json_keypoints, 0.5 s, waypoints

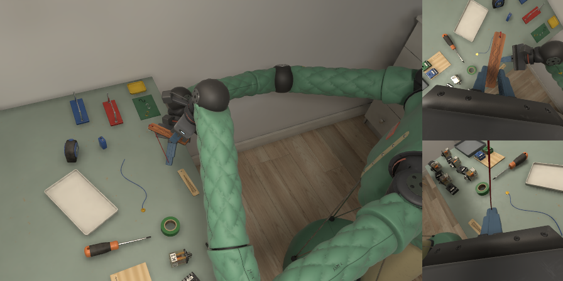R 775 336 919, -24 75 -61, 95 31 1, 0. L 719 387 1147, 41 0 -91, 0 -100 -1, 24. Camera 390 992 1988, 22 -59 -78, -89 -44 8
{"right": {"points": [804.1, 245.7, 992.4, 765.7, 333.0, 918.8, 784.8, 339.1, 918.9]}, "left": {"points": [669.6, 386.9, 1256.6, 719.4, 365.4, 1147.3, 719.5, 409.4, 1147.5]}}

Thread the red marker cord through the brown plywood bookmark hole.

{"right": {"points": [804.1, 245.7, 992.6, 765.7, 333.0, 919.1, 784.7, 339.1, 919.2]}, "left": {"points": [670.0, 386.7, 1276.1, 719.8, 368.4, 1166.8, 719.9, 406.4, 1167.1]}}
